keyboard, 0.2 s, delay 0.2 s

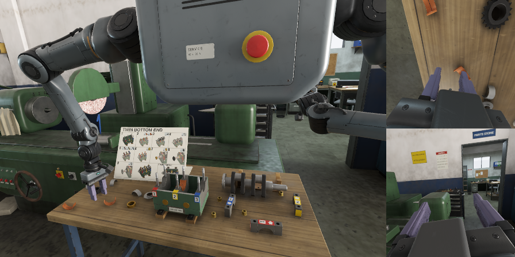R 432 90 889, 15 -21 97, 98 -11 -18, 94. L -443 501 775, 0 100 0, 49 0 87, 40. Base. Camera 1370, -1 28 96, 100 5 0

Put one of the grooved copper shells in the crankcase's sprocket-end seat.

L> a18 w1 q4
